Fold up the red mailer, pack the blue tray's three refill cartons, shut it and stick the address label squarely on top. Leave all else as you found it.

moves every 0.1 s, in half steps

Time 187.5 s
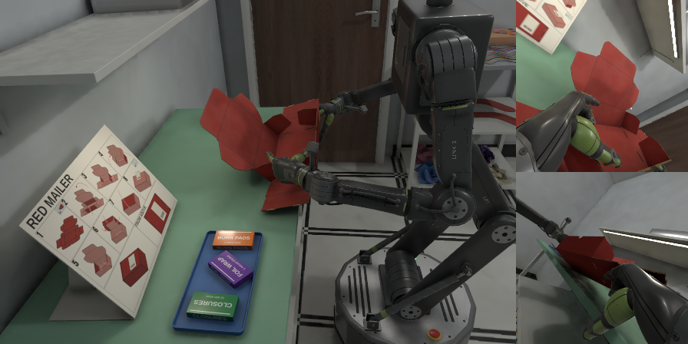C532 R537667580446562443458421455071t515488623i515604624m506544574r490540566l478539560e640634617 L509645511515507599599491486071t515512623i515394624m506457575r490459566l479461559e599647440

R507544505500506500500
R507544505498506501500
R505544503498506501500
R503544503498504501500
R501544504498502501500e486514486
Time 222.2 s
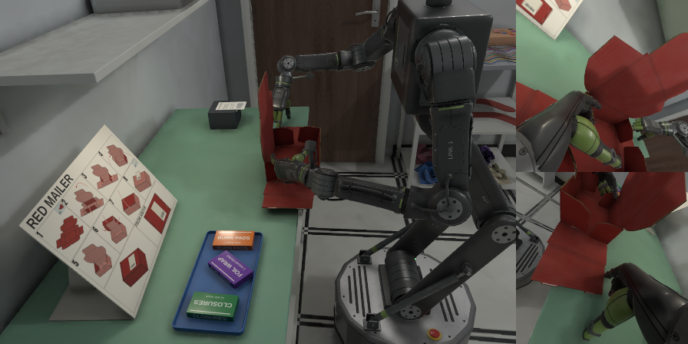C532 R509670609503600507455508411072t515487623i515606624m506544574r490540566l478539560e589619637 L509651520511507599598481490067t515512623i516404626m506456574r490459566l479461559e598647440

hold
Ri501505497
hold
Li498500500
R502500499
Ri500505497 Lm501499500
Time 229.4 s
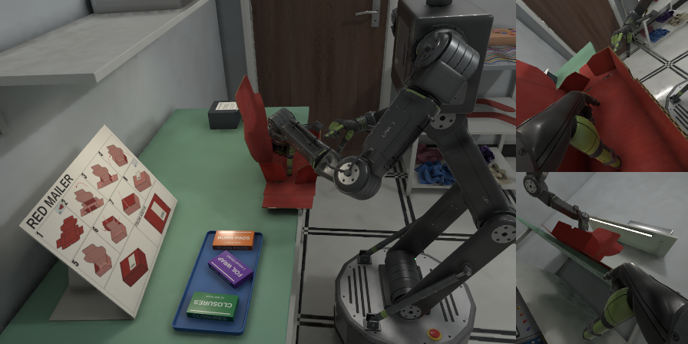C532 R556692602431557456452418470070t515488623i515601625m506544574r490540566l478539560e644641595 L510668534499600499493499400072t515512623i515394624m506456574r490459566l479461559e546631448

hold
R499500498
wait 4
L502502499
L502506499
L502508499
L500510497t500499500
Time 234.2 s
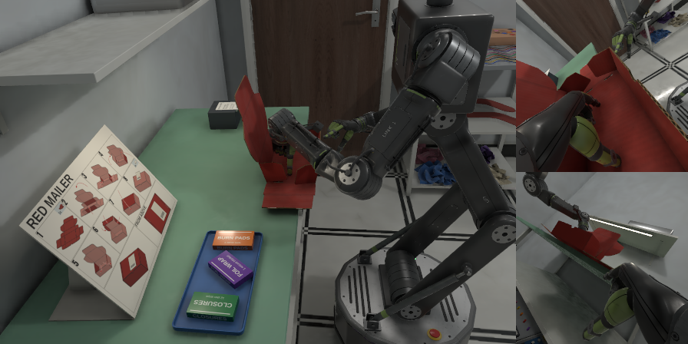C532 R555692602430557456452418470070t515487623i515601625m506544574r490540566l478539560e643642596 L510668535499600500494500400069t515511623i515397624m506456574r490459566l479461559e546631448

R455506491
R458506491
R462506493 Lt501496501
R472500495
R485476495e510496505
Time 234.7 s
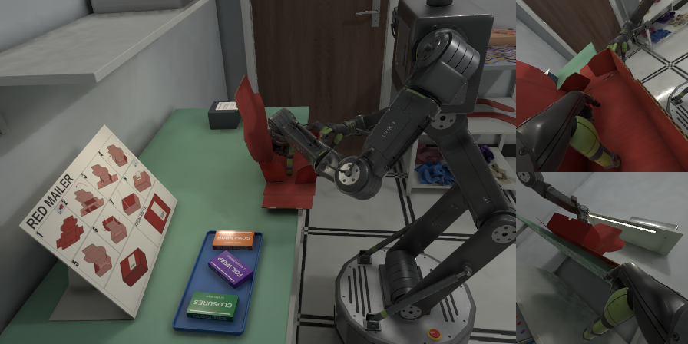C532 R545694601430557456452418470070t515487623i515601625m506544574r490540566l478539560e636645596 L510668535499600500494500400070t516511622i515397624m506456574r490459566l479461559e546631448

R496450495
R502438496
R502438496
R500440494500498500500
R498440491500494500500i500506498
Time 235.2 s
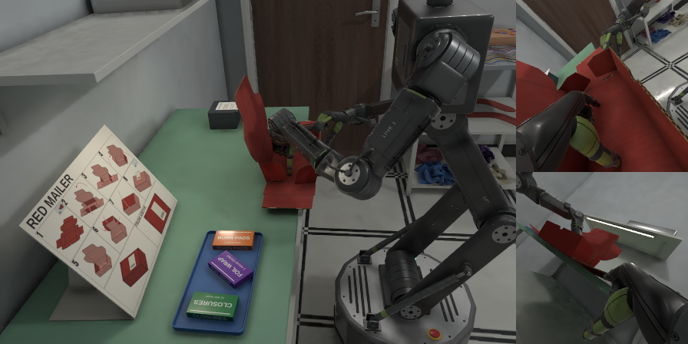C532 R544681600431557456451418470069t515487623i515601625m506544574r490540566l478539560e644641596 L510668535499600500494500400069t515511623i515397624m506456574r490459566l479461559e546631448

R494440487500490500500i500507498e516482525
R491440484502484499500i500508497
R486442478503478497500i500506498
R482448476503474497500i500505498
R473454478505470496500
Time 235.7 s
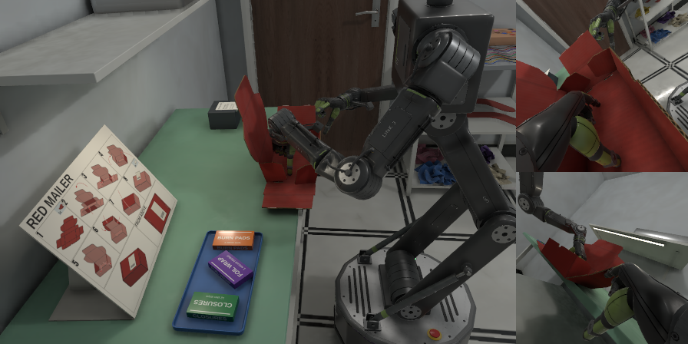C532 R542664595440560446456420460072t515488623i515606623m506544574r490540566l478539560e645637606 L510668535499600500494500400069t515511623i515397624m506456574r490459566l479461559e546631448

R466460479508466494500
R462464477509466492500
R462468474508466494500
R460472468506466495500i500501500
R457474465507466496500 Lt500497500
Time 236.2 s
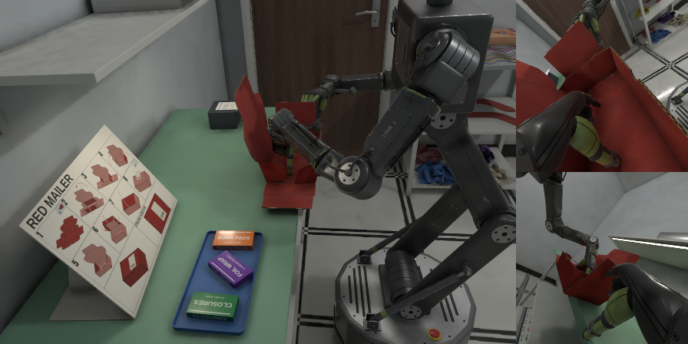C532 R533655588463566435467425443073t515487623i515608623m506544574r490540566l478539560e628635622 L510668535499600500494500400069t516511623i515398625m506456574r490459566l479461559e546631448

R456478461507468496500i500499500
R459482461506470498500
R472488474503482500500
R488494489500494500500 L502514493
R500498497 L502514493
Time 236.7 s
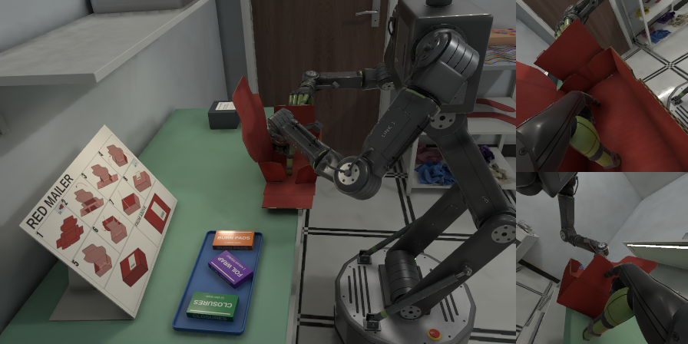C532 R526652581478569431479428434072t515487623i515606623m506544574r490540566l478539560e611635626 L510668535500600500494500400069t516511622i516397625m506456574r490459566l479461559e546631448

Ri500499500
Ri500498501
Ri501496501
R502500496i501495502
R500500494i500495501 Lt499498500
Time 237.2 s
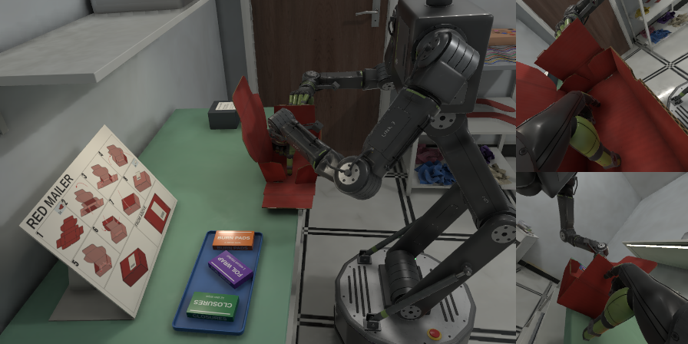C532 R526652581478569431478428435070t515487623i515602624m506544574r490540566l478539560e612635625 L510668535499600500494500400068t516510622i516398625m506456574r490459566l479461559e546631448

Ri500496501
Ri500496501
Ri500497501
Ri500497501 Lt499497501
hold
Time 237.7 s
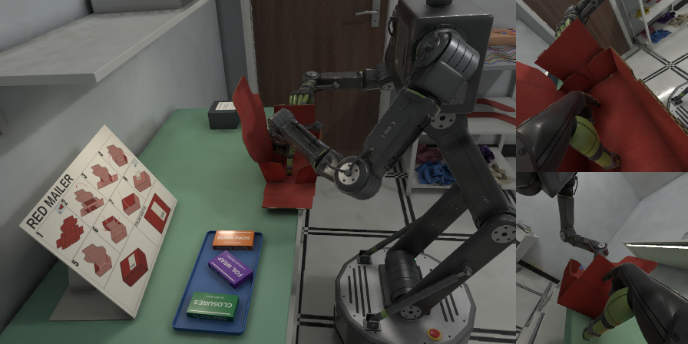C532 R526652580478569431478428435067t515488623i515596626m506544574r490540566l478539560e612635625 L510668535499600500494500400069t516511622i516398625m506456574r490459566l479461559e546631448

hold
Ri501499500
Ri501500500
hold
Ri500501500 Li500511502
hold
Ri500501500
Ri500502500
hold
Ri500502499
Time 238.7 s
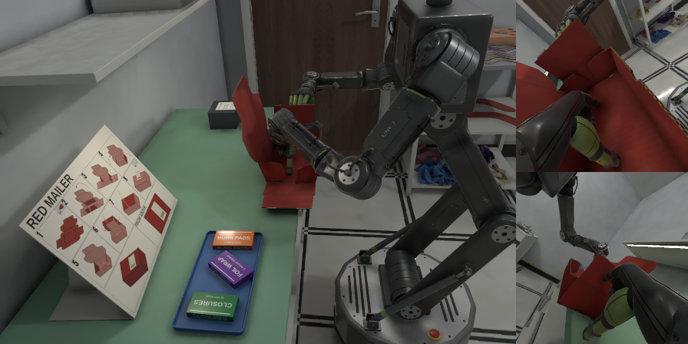C532 R526652580478569431478428434067t515488623i516595627m506544574r490540566l478539560e612635625 L510668535500600500494500400068t515510623i515398624m506456574r490459566l479461559e546631448

Ri500503499
hold
Ri500503499
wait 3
Ri500501500
hold
Ri500500501
Ri500499500
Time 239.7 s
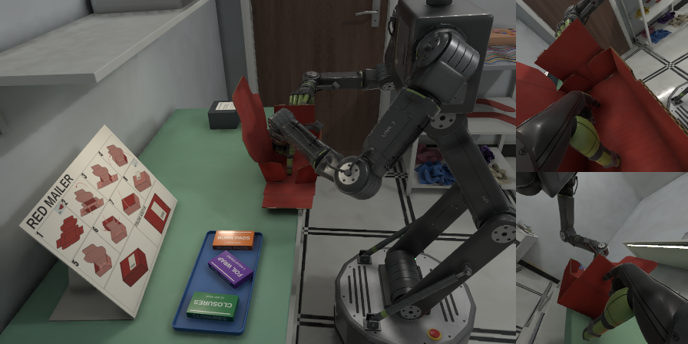C532 R526652580478569431478428434068t515488623i516597626m506544574r490540566l478539560e612635625 L510668535500600500494500400068t515510623i515398624m506456574r490459566l479461559e546631448

Ri500499500
Ri500500499
Ri500501500
hold
hold
hold
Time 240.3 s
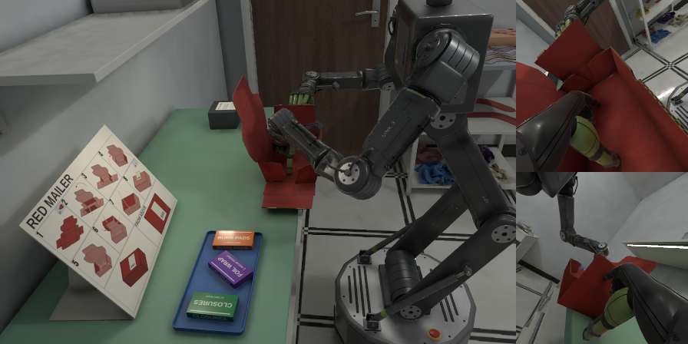C532 R526652580478569431478428434067t515488623i515596626m506544574r490540566l478539560e612635625 L510668535500600500494500400068t515510623i515398624m506456574r490459566l479461559e546631448

hold
Ri500502499
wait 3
Ri500501500
hold
Ri500500501
hold
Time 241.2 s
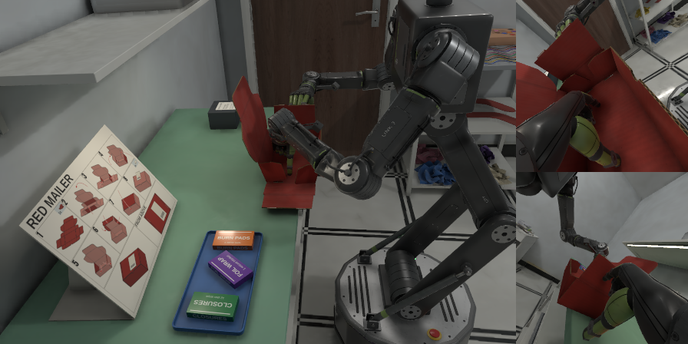C532 R526652580478569431478428434067t515488623i515597626m506544574r490540566l478539560e612635625 L510668535500600500494500400068t515510623i515398624m506456574r490459566l479461559e546631448

hold
Ri500501499
Ri500503499 Lt500498500
Ri500504498
Ri500505498
